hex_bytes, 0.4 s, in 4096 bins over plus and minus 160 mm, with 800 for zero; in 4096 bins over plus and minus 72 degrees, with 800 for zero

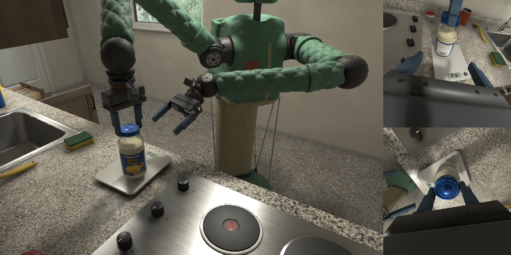R -190 363 666, -1 100 0, -71 -1 -70, 59. L -92 405 762, -68 42 -59, -66 0 75, 110. Camera 556, -1 48 88, 100 2 0

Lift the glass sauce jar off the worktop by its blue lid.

7BB6B77FA8008008008DC8008007FF800800800000
